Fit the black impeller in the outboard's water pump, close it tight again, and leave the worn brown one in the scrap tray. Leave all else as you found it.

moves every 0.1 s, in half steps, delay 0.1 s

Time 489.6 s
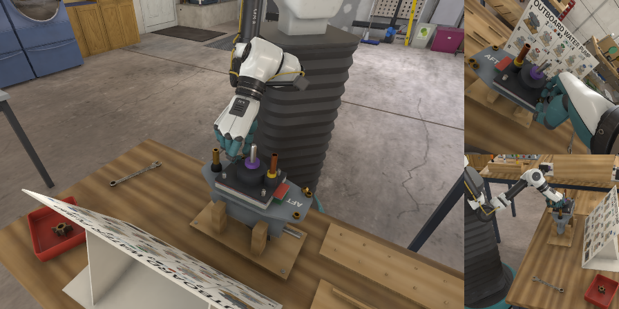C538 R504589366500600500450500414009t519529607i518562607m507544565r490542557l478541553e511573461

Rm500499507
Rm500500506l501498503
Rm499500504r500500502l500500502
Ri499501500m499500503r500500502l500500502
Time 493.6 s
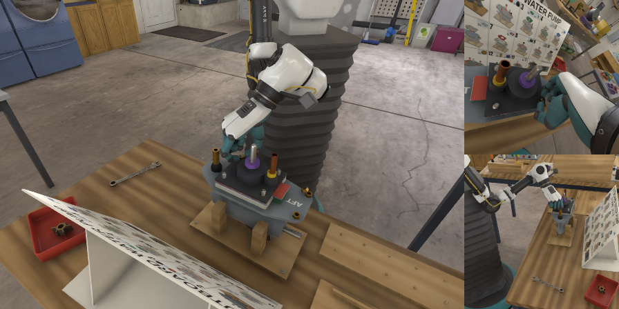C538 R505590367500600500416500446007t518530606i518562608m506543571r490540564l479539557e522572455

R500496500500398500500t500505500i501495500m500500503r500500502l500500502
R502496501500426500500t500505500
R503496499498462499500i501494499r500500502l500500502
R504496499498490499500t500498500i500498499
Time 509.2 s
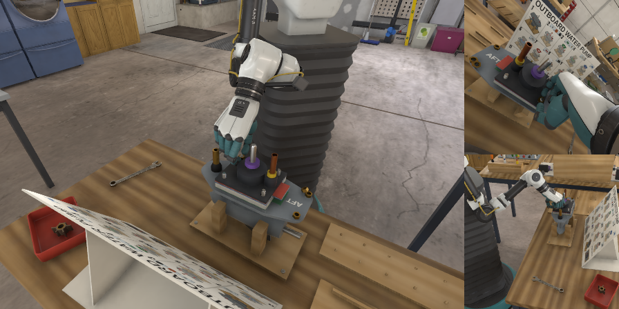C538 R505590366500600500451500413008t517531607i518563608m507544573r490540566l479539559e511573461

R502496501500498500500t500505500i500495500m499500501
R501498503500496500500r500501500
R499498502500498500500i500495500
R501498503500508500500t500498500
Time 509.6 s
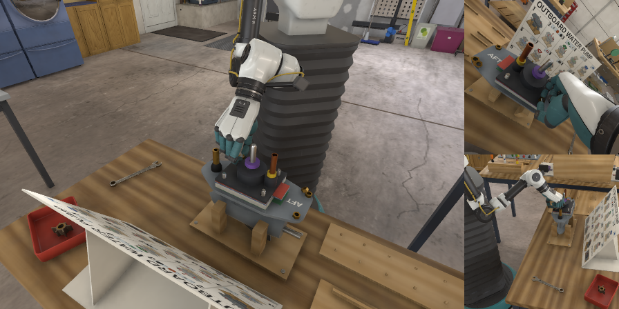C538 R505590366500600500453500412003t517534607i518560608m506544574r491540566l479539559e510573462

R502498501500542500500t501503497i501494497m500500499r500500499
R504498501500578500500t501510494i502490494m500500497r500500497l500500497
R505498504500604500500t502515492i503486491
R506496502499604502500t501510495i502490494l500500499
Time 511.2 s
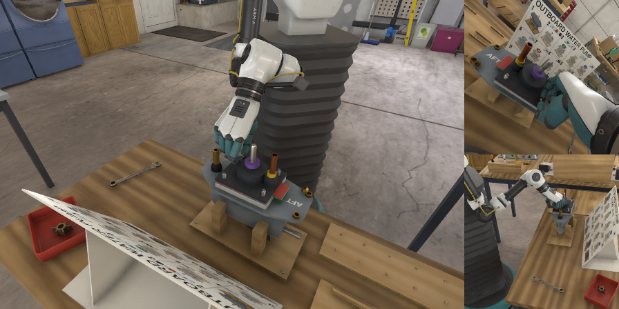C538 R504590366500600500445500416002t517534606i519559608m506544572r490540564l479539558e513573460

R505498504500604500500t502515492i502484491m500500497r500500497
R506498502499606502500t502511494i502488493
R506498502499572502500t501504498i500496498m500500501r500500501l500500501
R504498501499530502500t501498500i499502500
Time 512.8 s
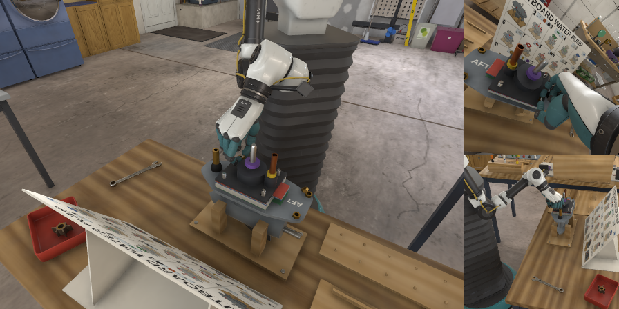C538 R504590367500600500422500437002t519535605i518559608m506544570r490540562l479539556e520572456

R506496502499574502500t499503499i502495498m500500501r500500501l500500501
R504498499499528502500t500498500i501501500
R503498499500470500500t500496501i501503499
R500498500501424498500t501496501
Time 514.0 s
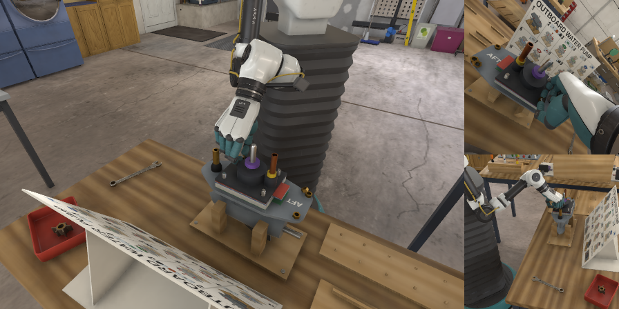C538 R504590366500600500445500416002t517534606i518558607m506543572r490540564l478539558e513573461

R503498503500602500500i503487493m500500497r500500497
R505498504500606500500t501510495i502490495
R504498501500574500500t501503498i501496498m500500501r500500501l500500501
R504498501500530500500t500499500i500501500
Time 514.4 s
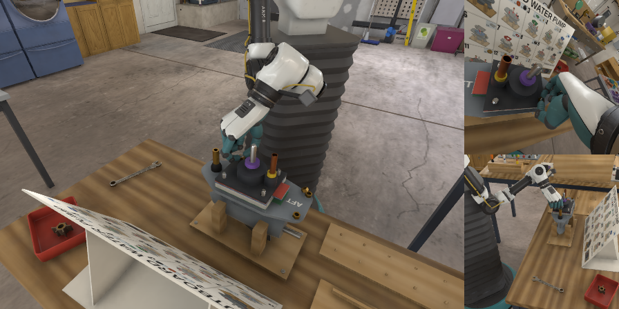C538 R505590367500600500409500459001t517535606i518559608m506544569r490540562l479540556e523571453

R502498501500468500500t500496500i499503500l500499501
R501498503500424500500i499504500
R499496502499398502500
R499494502499398502500
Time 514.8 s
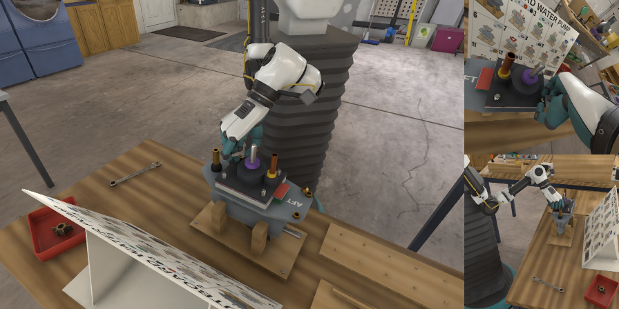C538 R505591367500600500426500432007t517531606i518562608m506544571r490540564l479539557e519573457

R500494500498430499500i500501500m500500502r500500501l500500501
R502496501498466499500r500500502l500500502
Rm500500502
hold
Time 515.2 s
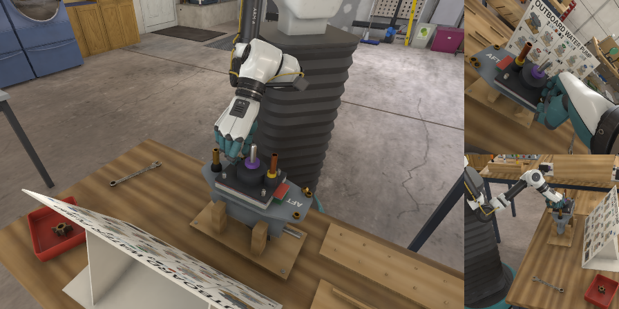C538 R505590366500600499452499413008t517531606i518563608m506543573r490540565l478539559e511574462

Rt501500500m500500501r500500501
R500498500500500500500t501505500i501495500l500500501
R500498500500498500500
Ri500495500
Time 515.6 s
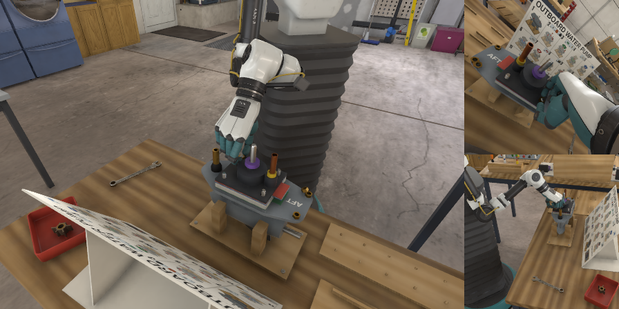C538 R505590366500600499452499412003t518534606i519560608m506543574r490540566l478539560e511574462

Rt500497500
R501498503500522500500t500503498i501495497m500500499r500500499l501500499
R501498503502560501500t501510495i502490494m500500497r500500497l501500497
R503498503502594501500t501512494i502488493
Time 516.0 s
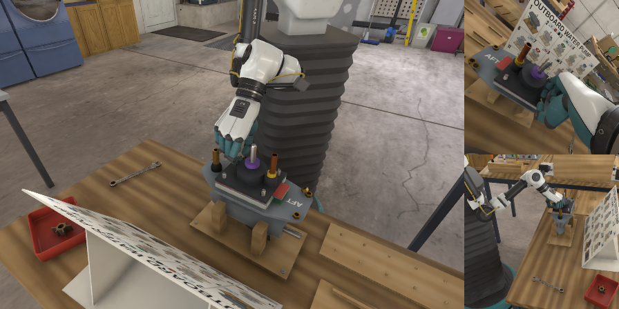C538 R504590366500600500440500420002t518534606i518559608m506543573r490540565l479539558e515573460

R505496504500608500500t501512494i502488493m500500497r500500497l501500497
R506496502499590502500t500506497i501494497m500500499r500500499l501500500
R504496501499554502500t500499500i501500500m500500502r500500502l500500502
R502496501500498500500t500496501i500502499m500500502r500500502l500500502
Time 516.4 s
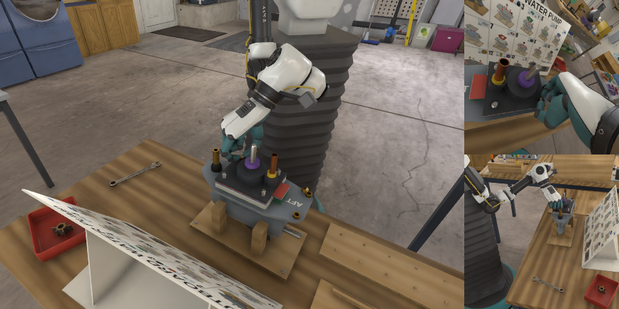C538 R505590367499600500406499465002t518534606i518559608m507543571r490540563l479539557e525570451

R502498501501444498500t500496501i500503500
R499498502500406500500
R499496502500392500500t500500499i500503500m500500501
R499496502498410499500t499505500i500495500m500500502r500500502l500500501
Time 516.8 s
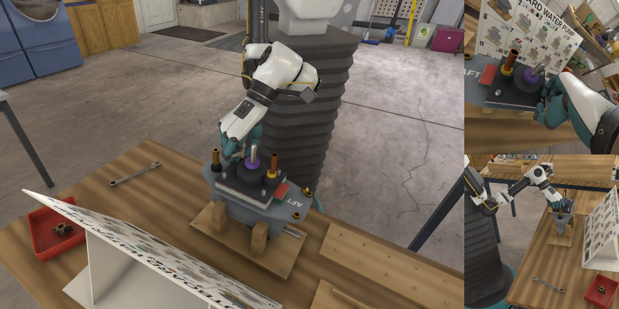C538 R505591367500600500433500426007t518531606i518562608m507543572r490540565l479539558e517573459

R502496501498446499500i500495500
R503496499i500495500
Rt501501499i501497498r500501500
R504498501500522500500t501507495i502492494m500500498r500500498l500500498
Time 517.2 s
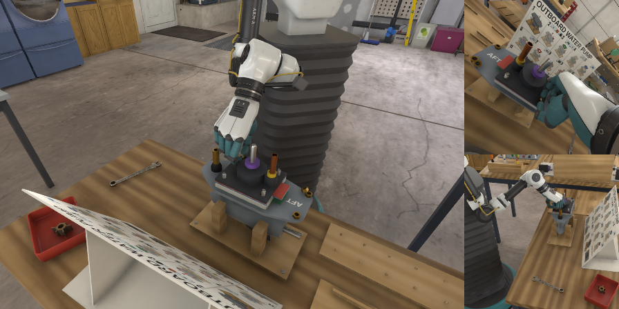C538 R504590366500600500452500412003t517534607i518560609m507543574r490540566l479539559e510573462

R503498503500560500500t502513492i503487491m500500497r500500497
R503498503500592500500t501510494i502490494m500500497l501500497
R506498502500608500500t502511495i501489494m500500497r500500497
R506496502499592502500t501505497i499494497m500500499r500500499l500500499
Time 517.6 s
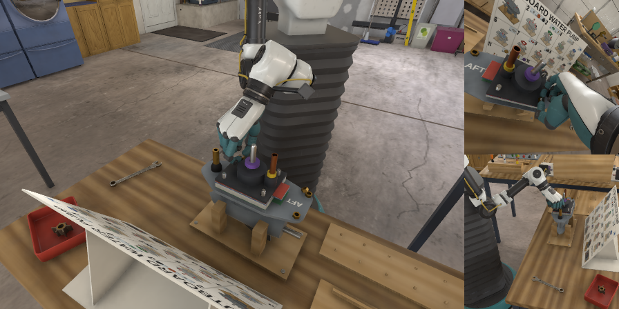C538 R505590367501600500416500445002t517534606i519559607m507543570r491540563l479539556e522572455

R504496501501554503500t501500500i501500500m500500502r500500501l499500501
R501498503502498501500t501497500i501502500m500500502r500500502
R499498502500444500500t501496501i501503500
R499498502500408500500t500497500
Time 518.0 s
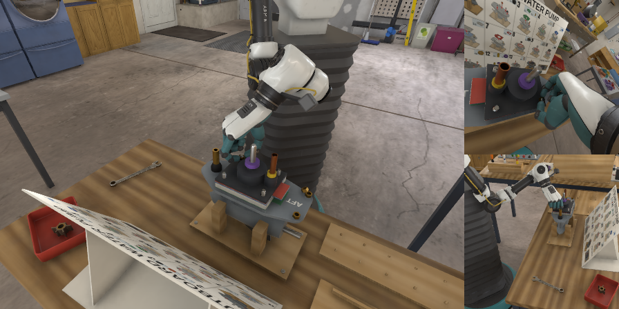C538 R505591366500600500412500453006t517532606i519561608m507543572r491540564l478539557e523571453

R499496502498392499500t500499500i500502500l501500501
R500494500498410499500t500505500i499495500m500500503r499500502l501500503
R502496501498446499500i499495500
R503496499500480500500i499495500
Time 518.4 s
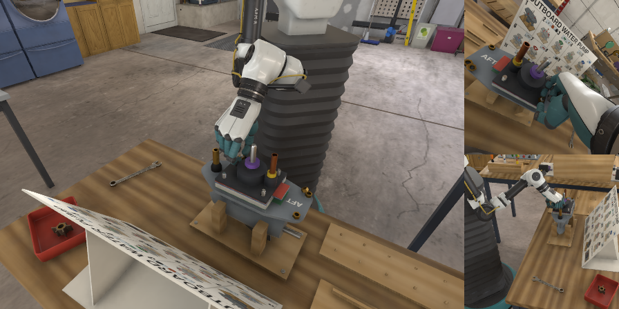C538 R504590366500600500451500413002t517534606i519559608m507543574r490540566l479539559e511573461

Rt500500499i500498499
R504498501500522500500t501506496i501492495m500500497r500501498l500500498
R503498503500560500500t502512493i503488492r500500497
R503498503500594500500t502513493i503486491m500500497l501500497
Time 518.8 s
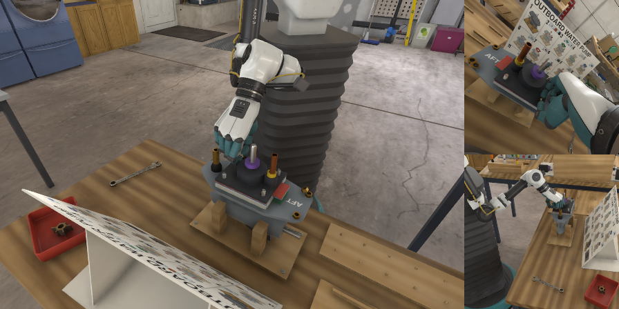C538 R504590366500600500446500416002t517534605i518558608m507543573r490540565l479540559e511573461

R506498502500610500500t502514493i502485491m500500497r500500497
R506498502499592502500t501507497i500492496m500500499r500500499l500500499
R506498502499554502500t500499500i499500500m500500501r500500501l500500501
R504498501500498500500t500497500i499502500m500500502
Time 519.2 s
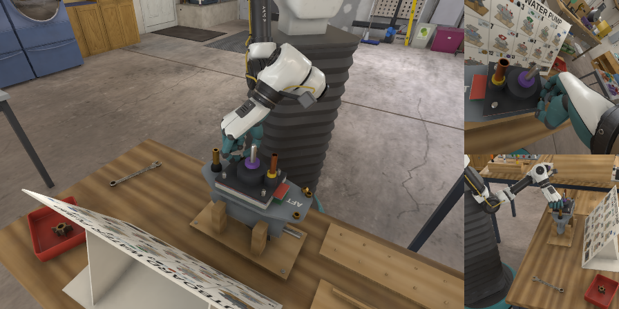C538 R505590367500600500407500463001t517535606i520558608m507543570r490540563l479540557e524571452

R502498501500444500500t500495502i499504500
R499498502502408501500t500497500l500500501
R497496501499392502500t500499500
R500494500498412499500t500505500i499495500m499500503r500500502l500500502
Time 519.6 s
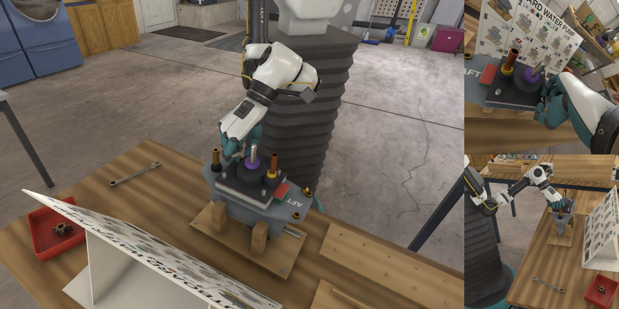C538 R505591367500600501427500432007t517531606i519562608m507543572r490540564l479539558e521572456

R500496500498446499500
R503496499i500495500m500500502
Rt501501498i501497497
R504498501500524500500t501507495i502492494m500500498r500501498l501500498
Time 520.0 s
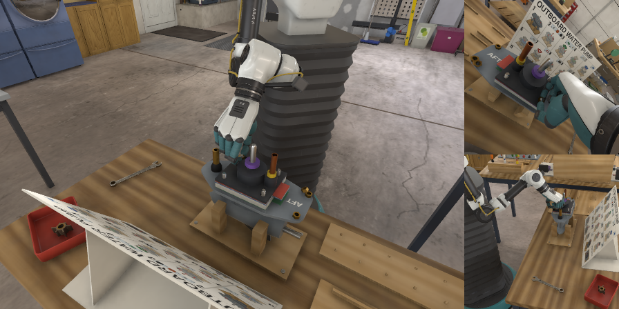C538 R505590366500600500453500412003t517533607i518559609m506543574r490540566l478539560e510573462

R503498503500562500500t502513492i503487491m500500497r500500497
R503498503500594500500t502514493i503486492m500500497r500500497l501500497
R506498502500608500500t502515493i501485492m500500497r500500497
R506496502499590502500t501507496i500492496m500500499r500500499
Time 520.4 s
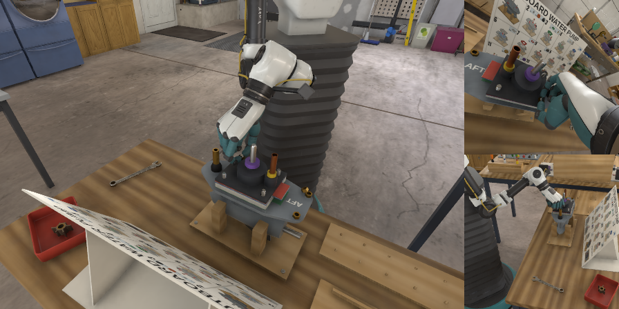C538 R505590367500600500416500445002t518534606i518559608m506543571r490540563l479540557e522572455

R504498501499554502500t500500499i502499500m500500502r500500502l500500501
R502498501500500500500t501497500i501502499r500500502
R502498501503444499500t501496500i501503499
R499498502502406501500t500497500l500500501
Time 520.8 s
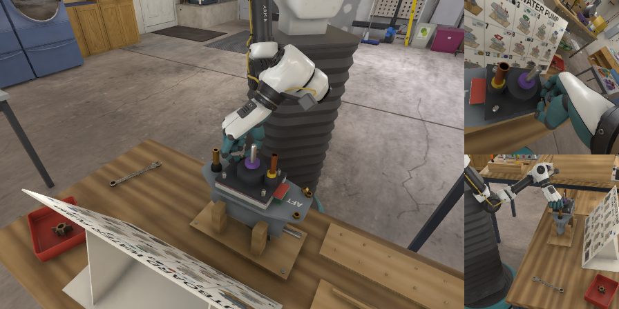C538 R505591366500600500412500453005t518532606i520561607m506543573r490540564l479540558e524571453

R497496501500392500500t500499500i500502500r500500501
R499494502498412499500i499502501m500500501l500500501
R502494501498450499500t500500501i498501501r500500501
R504496501498482499500i498501500r500500501l500500501
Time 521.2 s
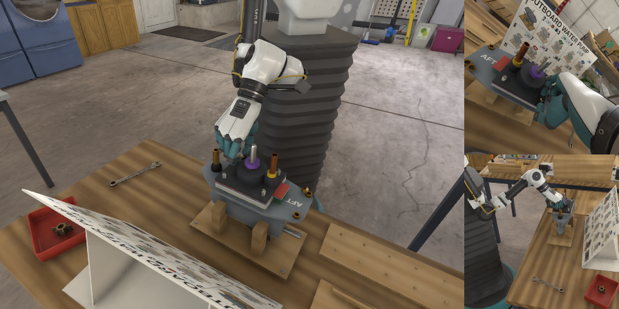C538 R504590367500600500450500414008t518531606i519563608m506543573r490540565l478539559e511573461

Rm500500501
hold
Rt500505500i500495500
R500498500500498500500
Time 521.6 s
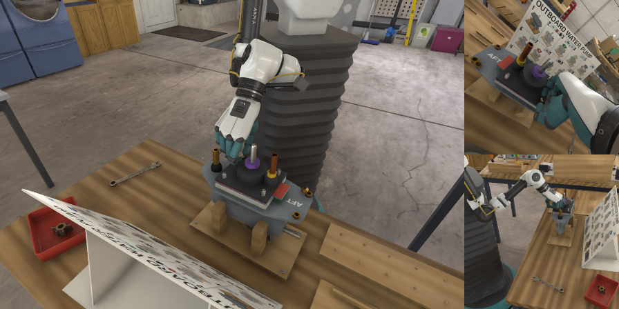C538 R505590366500600500451500413006t518531606i518563608m506543574r490540566l478539559e511574462

R500498500500496500500i500495500
R502498501500498500500t500501500i500499500
R502498501500508500500t500503497i501495497m500500499r500501499l501500499
R502498501500542500500t501509494i502490494m500500497r500500497l501500497
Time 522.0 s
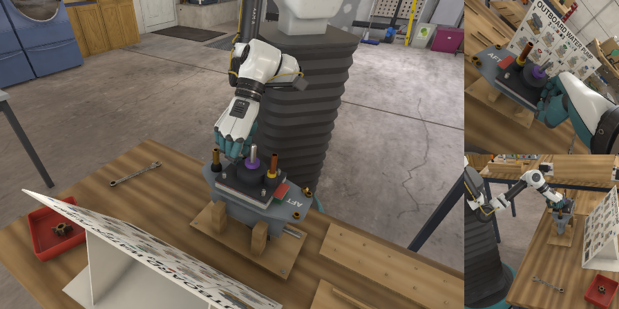C538 R505590366500600500451500413002t518534606i518559608m506543574r490540565l479539559e511573461

R503498503500578500500t502513492i503486492
R505496504499602502500i503488493m500500497r500500497l500500497
R506496502501604503500t501511495i502489495
R506496502499574502500t500503498i499496498m500500501r500500501l500500501
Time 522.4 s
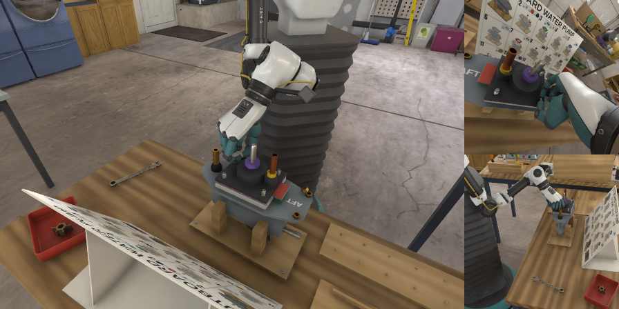C538 R505590367500600500412500453000t517535605i524558607m506543570r490540562l479540556e523571454

R504496499500528500500t501498500i496501500
R502498501500468500500t501495501i499503499
R499498502500422500500
R499498504500398500500t500498500
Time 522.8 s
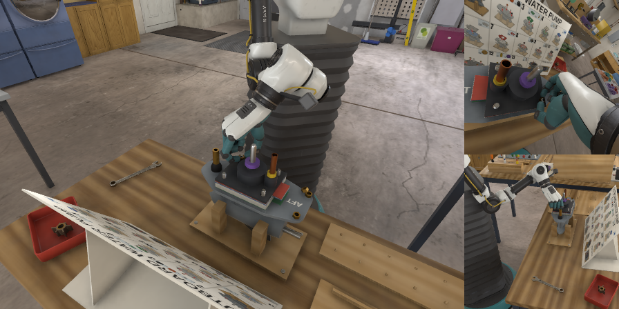C538 R505591366500600500416500446006t518531606i519561607m506543572r490540563l479540557e522572455

R499494502500396500500t500505500i499496501m500500503r500500503l500499502
R500494500500428500500t500505500i499496501
R503496499498464499500i499501500l500500502
Rt500501499i501497498m500501500
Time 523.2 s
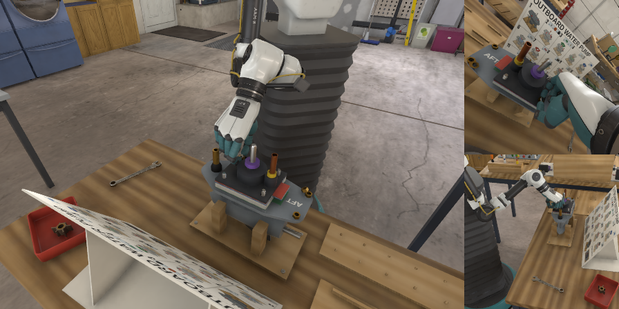C538 R504590366500600500452500412003t518534607i518560608m506543574r490540566l478539559e511573461

R504498501500506500500t501507496i502491495m500500498r500501498l500501498
R502498501500542500500t502512493i503486493m500500497r500500497l501500497
R501498503500578500500t502513493i503485492m500500497r500500497l501501497
R506498502500602500500t501515492i501485491m500500497r500500497l501501498
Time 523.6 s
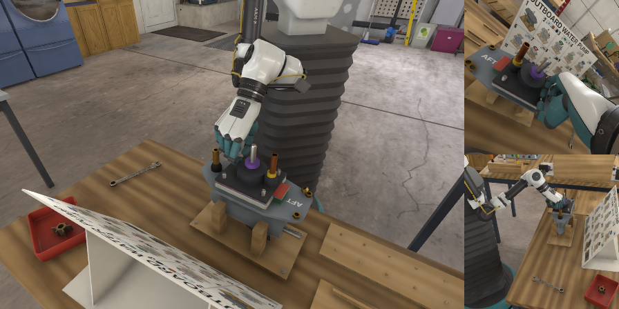C538 R504590367501600500434500425002t518534606i521559608m506543572r490540563l479539557e516573459

R506498502501606503500t501511494i500488493l500500499
R506498502499574502500t499503499i502495498m500500501r500500501l500499500
R504498501500530500500t500498501i503501500l500499501
R503498499500470500500t500495500i502503499
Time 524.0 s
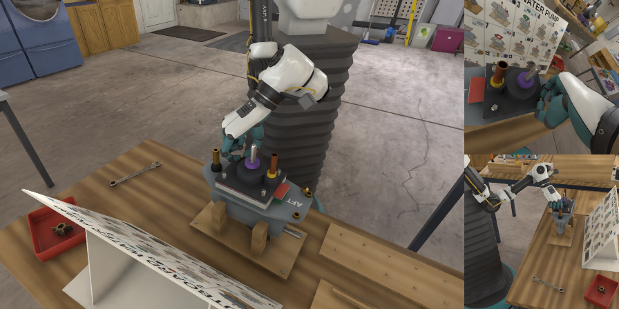C538 R505590367500600500406499465002t518535606i520559608m506543571r491540563l479539556e525570451

R500500500500424500500l500500501
R499498502500396500500t500498500i501502500
R499494502500396500500t499504501i498498501m500500503r500500503l500500503
R500494500498426499500i497496501
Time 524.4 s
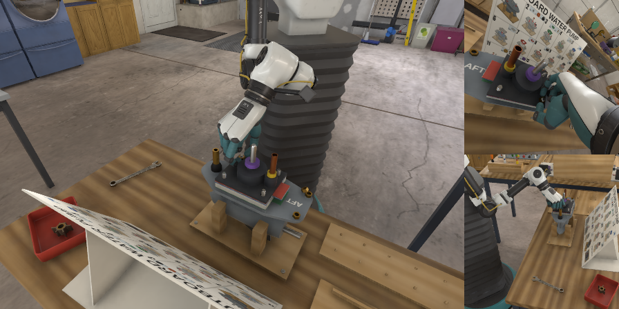C538 R505591366500600500433500426007t518531606i522562608m506543572r491540564l479539557e519573457

R502496501498464499500t499504500i497495500
Rt500501498i499497498
R504498501500508500500t501507496i502492495m500500497r500500498l500500498
R501498503500542500500t502513493i503487492r500500497l501500497
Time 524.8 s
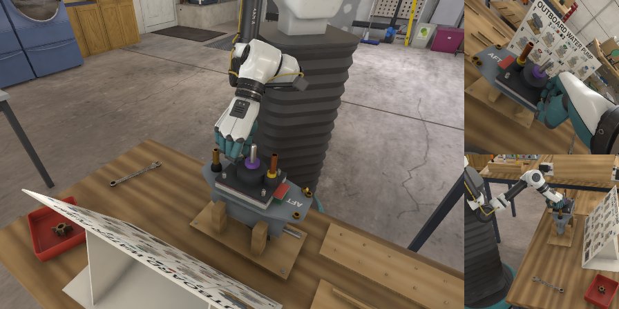C538 R505591366500600500452500412002t518534606i518559608m507543574r491540566l479539559e511574462

R501496503500578500500t502514493i503486491m500500497
R503496503500602500500t501515492i501485490m500500497r500500497l501501497
R506496502499604502500t501511494i501488493l500500498
R504496501499572502500t500504499i502495498m500500501r500500501l500500501
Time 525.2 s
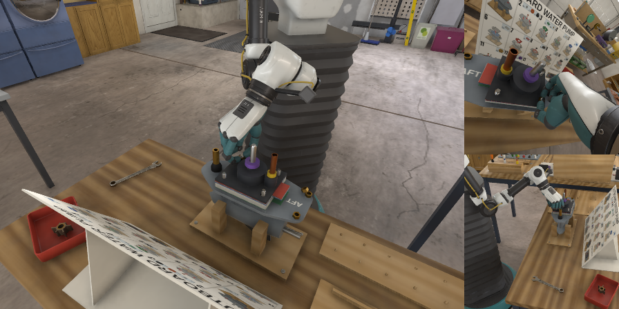C538 R505591367500600500412500452001t517535606i520559608m507543569r491540562l479540555e523571454

R502496501499528502500t500498500i500501500
R499496502500468500500t501495502i501504500
R499496504500422500500t501496500
R499496502500398500500
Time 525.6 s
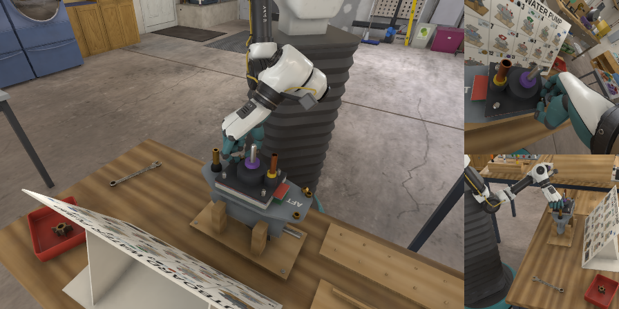C538 R505591366500600500412500453005t518532606i520561608m507543571r491540564l479539557e525571452

R500496500500396500500t499505500i498495500m500500503r499500502l500500502
R502496501500428500500t499505500
R502496501498464499500i499494499
Rt500500499i500497498
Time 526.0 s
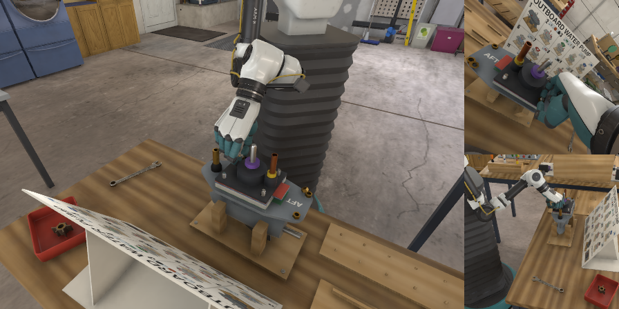C538 R504590366500600500452500412002t517534607i518559609m507543574r490540566l479539559e511573461

R504498501500506500500t501506496i502491494m500500498r500501498l500500499
R503498503500542500500t502512493i503487491m500500497r500500497l500500497
R503498503500578500500t502514493i503486491m500500497l501500497
R505496504500604500500t502515492i503485491m500500497r500500497
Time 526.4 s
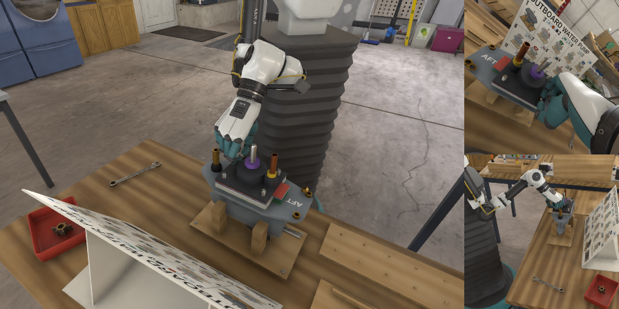C538 R504591367500600500434500425001t518534606i518558608m507543571r490540563l479539557e517573459

R506496502499604502500t501511495i502488494l501500499
R506496502499572502500t500504498i500496498m500500501r500500501l499500500
R504496501499528502500t500498500i500501500l499500501
R502498501500470500500t501496501i500503500l500500501
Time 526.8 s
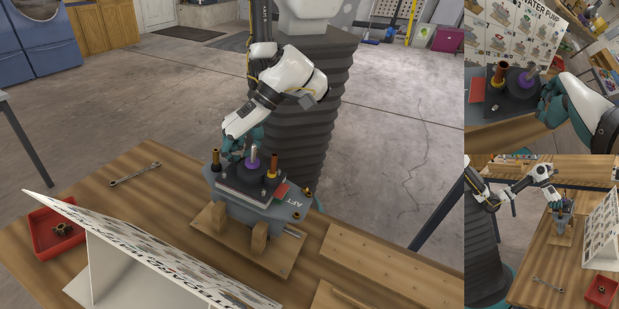C538 R505590367500600500406499465002t517534606i518559608m507543571r490540563l478539556e525570451

R499498502500424500500t501495500i500503499
R499496502500398500500t500498500i500502499
R499494502500398500500
R500494500500430500500i500502500m500500501r500500501l500500501
